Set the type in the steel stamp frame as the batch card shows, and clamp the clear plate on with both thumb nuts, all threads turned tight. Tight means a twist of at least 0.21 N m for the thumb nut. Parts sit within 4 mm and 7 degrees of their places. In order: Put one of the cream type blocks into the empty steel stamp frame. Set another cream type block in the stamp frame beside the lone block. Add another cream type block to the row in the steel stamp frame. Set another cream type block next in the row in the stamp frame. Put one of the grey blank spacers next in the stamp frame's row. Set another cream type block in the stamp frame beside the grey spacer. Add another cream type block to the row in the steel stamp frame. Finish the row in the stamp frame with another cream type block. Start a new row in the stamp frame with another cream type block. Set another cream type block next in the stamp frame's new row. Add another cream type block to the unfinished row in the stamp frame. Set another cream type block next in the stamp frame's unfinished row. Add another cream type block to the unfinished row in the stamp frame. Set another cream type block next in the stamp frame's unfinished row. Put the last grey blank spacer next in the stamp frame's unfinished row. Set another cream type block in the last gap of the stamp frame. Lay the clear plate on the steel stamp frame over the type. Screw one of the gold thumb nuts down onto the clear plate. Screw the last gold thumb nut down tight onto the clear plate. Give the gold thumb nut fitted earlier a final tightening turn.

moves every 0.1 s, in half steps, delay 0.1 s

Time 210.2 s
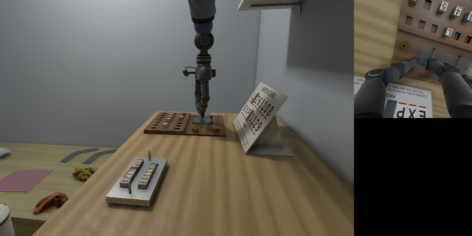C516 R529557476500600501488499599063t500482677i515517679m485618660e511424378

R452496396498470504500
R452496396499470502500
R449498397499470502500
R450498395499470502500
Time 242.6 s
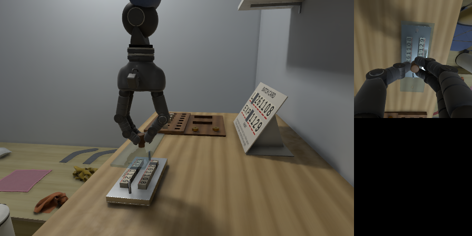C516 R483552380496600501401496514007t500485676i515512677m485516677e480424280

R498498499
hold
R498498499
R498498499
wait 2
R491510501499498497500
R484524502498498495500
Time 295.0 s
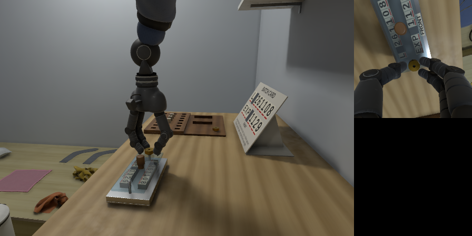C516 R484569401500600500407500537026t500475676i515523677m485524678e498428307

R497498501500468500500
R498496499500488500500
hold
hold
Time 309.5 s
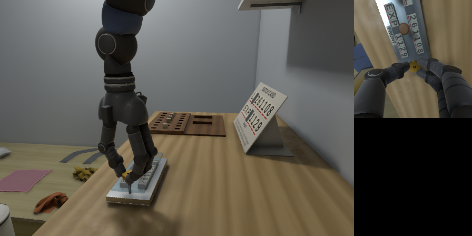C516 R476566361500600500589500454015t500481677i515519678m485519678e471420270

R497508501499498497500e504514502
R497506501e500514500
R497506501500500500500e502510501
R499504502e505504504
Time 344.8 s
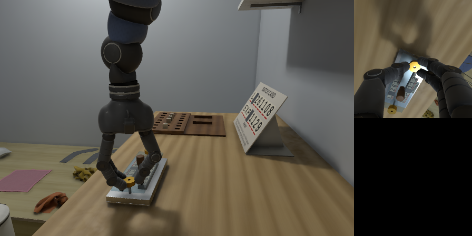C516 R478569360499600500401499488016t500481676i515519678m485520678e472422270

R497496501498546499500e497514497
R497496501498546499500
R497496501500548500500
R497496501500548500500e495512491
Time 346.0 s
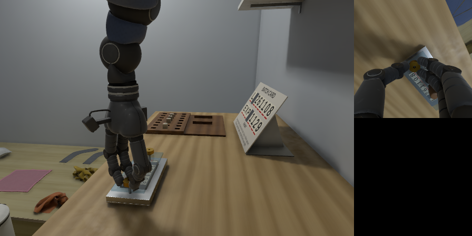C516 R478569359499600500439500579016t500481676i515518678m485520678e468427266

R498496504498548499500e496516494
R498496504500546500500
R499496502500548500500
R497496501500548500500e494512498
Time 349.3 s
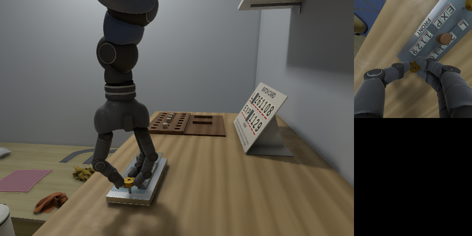C516 R476569360499600500591500542013t500482676i515515677m485520678e462438262

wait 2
Rt500509497i500495498m500490497
Rt500501500i500500499m500499500
Rt500499500i500502500m500501500
Rt500498500i500503500m500503500
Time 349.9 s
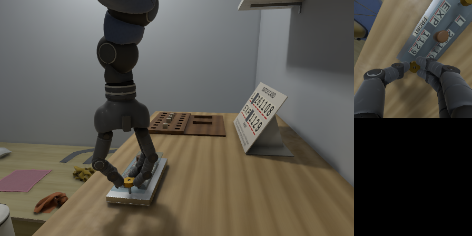C516 R476569360499600500592501539016t500480677i515516677m485521678e462438262

Rt500497500i500504500m500504500
R497494501500502500500t500497500
R497474501t500497499i500503500
R498454506500496500500m500500499e498484495
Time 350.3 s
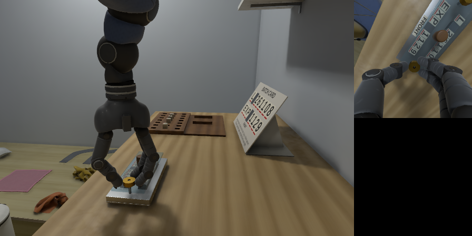C516 R476568360499600501593501538023t500477677i515520677m485525678e462437262

R500452515500468500500i500502500e509484506
R502462527500438500500t500499501i500503501e524486521
R503476529500418500500t500499501e532482528
R503488529500410500500t500499501m500500501e533486531
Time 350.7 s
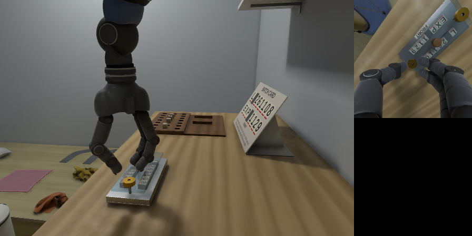C516 R477560363499600501577500563026t500475676i515523678m485524678e466433264

R504492528500406500500t500499500e531490530
R503494525500404500500i500501500e529492529
R501496524501404498500e524494525
R501496524501406498500e525494529
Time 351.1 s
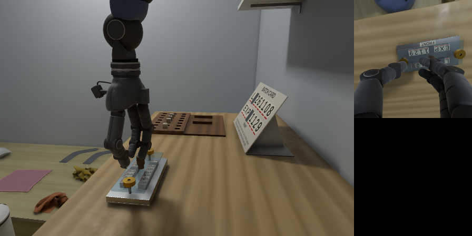C516 R478559369499600500519500598027t500474676i515524678m485524678e472431270

R501498524500406500500e526492526
R501498524500406500500e527490530
R501498524500406500500e524494527
R503496525500406500500e523496529
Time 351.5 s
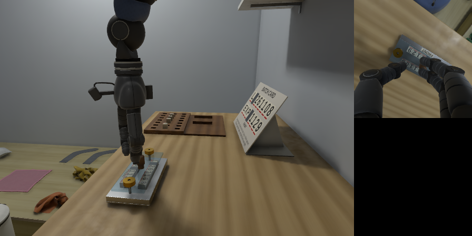C516 R478559373500600499452500588028t500474676i515524678m485524678e477429276

R503496525500406500500e524492527
R501500524500406500500e522498526
R501498524500404500500e522494526
R501498524500406500500e521494524
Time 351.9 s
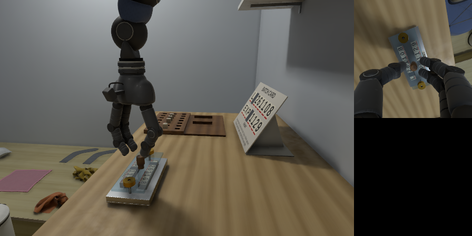C516 R479559378500600499407500538028t500474676i515524678m485524678e482427282

R503496525500406500500e520496525
R503498525502406501500e517494522
R501498524502406501500e516494519
R502496522501406498500e516494519
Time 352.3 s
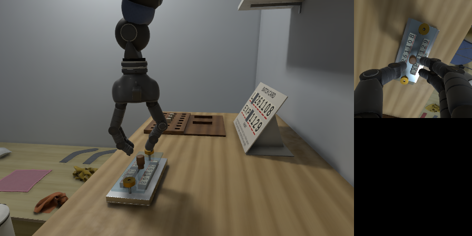C516 R480559384500600499405500469028t500474676i515524678m485524678e486426287

R501498524501406498500e518494525
R501498524500406500500
R502496522500406500500e513498520
R502496522500406500500e511502520
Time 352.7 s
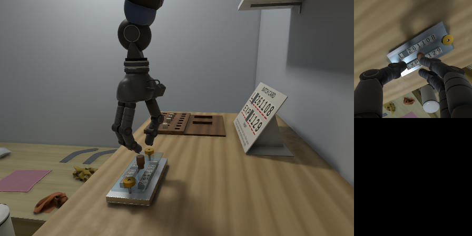C516 R481559388500600500446500416028t500474676i515524678m485524678e490424293

R501498524500406500500
R501498524502406501500e515494521
R502498522502404501500
R502498522500404500500
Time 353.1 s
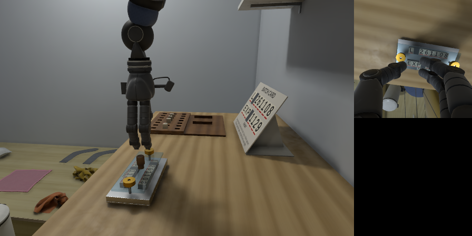C516 R482559393500600500512500401028t500474676i515524678m485524678e493423298

R502500522501406498500
R501502524500408500500e508510516
R502502520500416500500
R501506520502428501500
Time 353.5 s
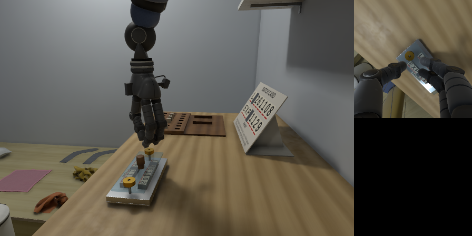C516 R483559398500600500572500431028t500474676i515524678m485524678e496424303

R500518515500456500500
R499524513498484499500
R499516508
R498504504
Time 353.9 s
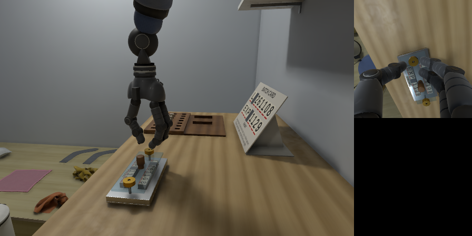C516 R483564402500600500588500452028t500474676i515524678m485524678e499423310

hold
R497496497
hold
hold
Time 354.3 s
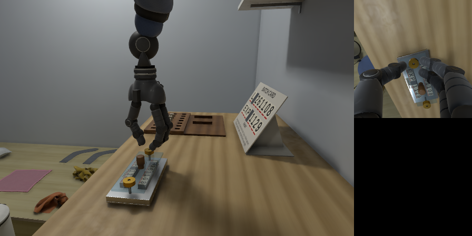C516 R483564402500600500588500452028t500474676i515524678m485524678e499423309

hold
R497496497
hold
hold
hold
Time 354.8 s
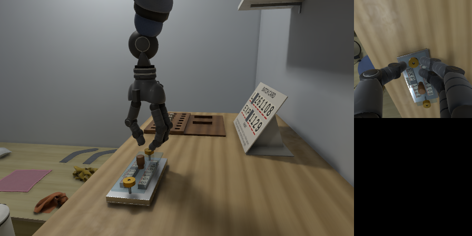C516 R483564401500600500588500452028t500474676i515524678m485524678e499423309

R496506500
R496514500
R496518500
R498516499e501510503
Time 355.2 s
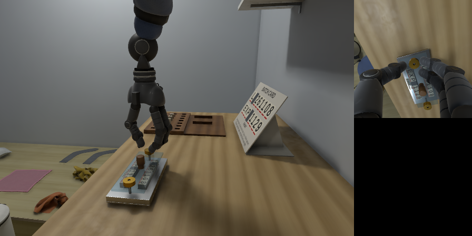C516 R483566402500600500588500452028t500474676i515524678m485524678e499423311

R499514497e501510498
R498508499
hold
hold
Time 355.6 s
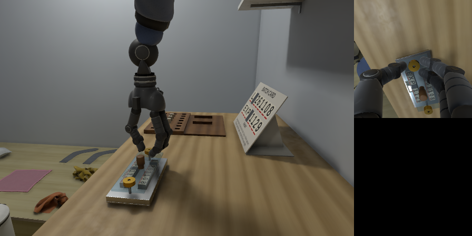C516 R483569401500600500588500452028t500474676i515524678m485524678e500425312

hold
hold
R498498499502500501500t500504500i500496500m500495500
R497498501t500505500i500495500m500494500
R497496501500502500500i500495500
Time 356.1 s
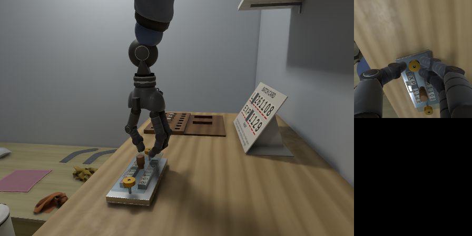C516 R483569401500600500588500452024t500476676i515523678m485523678e499425311

Rt500505500i500495500m500494499
R498498499500502500500t500505500i500495500m500499499
Rt500500501i500499500m500498499
R498496499501502498500t500506497i500494497m500492497
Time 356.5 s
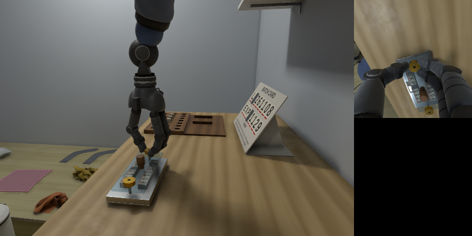C516 R483569402500600500587500451017t500480677i515519679m485520679e499425311

R498498499501504498500t500513494i500490496m500487496
R497498501500516500500t500514494i500489496
R497496501500530500500m500488496
R497496501500540500500t500513495
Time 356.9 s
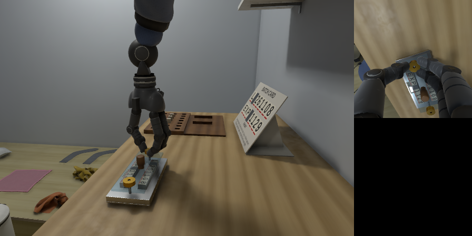C516 R483569402500600500583500444014t500481676i515518678m485519678e500425311

R497496501500544500500e498508495
R499496502500546500500
R500496500502548501500t500514494i500489496m500487495
R498496499502548501500
